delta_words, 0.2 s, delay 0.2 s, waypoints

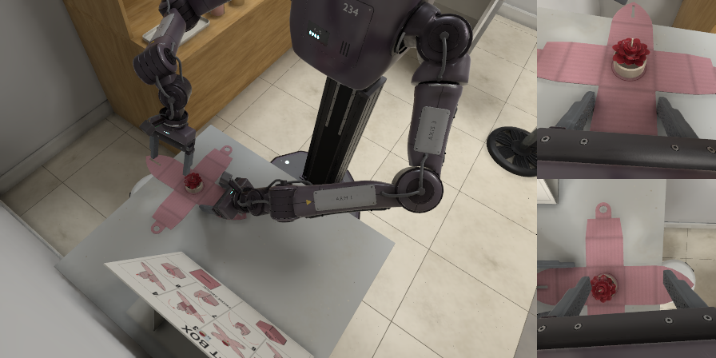R -220 828 555, -17 93 -33, -87 1 49, 96. L -106 922 505, -65 64 40, 53 0 85, 83. Base. Camera 938, 5 85 52, 100 -6 0

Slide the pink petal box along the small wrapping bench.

R right 30 down 30 near 60 tipaway 12 tipright 6 L right 28 away 4 ccw 1 close 3 B500501500
